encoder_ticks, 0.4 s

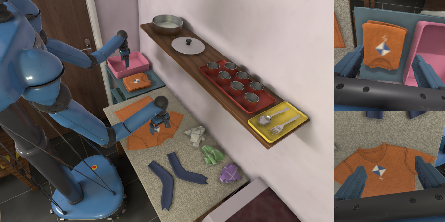R joints -1 15 99 0 -114 -96, 517 -211 212, 0 0 -100, -99 -12 0, 94. L joints 26 37 68 0 -106 -30, 588 463 240, 0 0 -100, 7 100 0, 94. Torso joints 816. Base. Camera 138 -785 1147, 39 54 -75, 85 -52 7
2042,2223,3172,2048,750,951,94,2345,2474,2823,2050,846,1704,94,816,0,0,2048

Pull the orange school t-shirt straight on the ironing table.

2032,2203,3135,2048,805,960,81,2304,2367,2930,2049,845,1574,81,816,0,0,2048
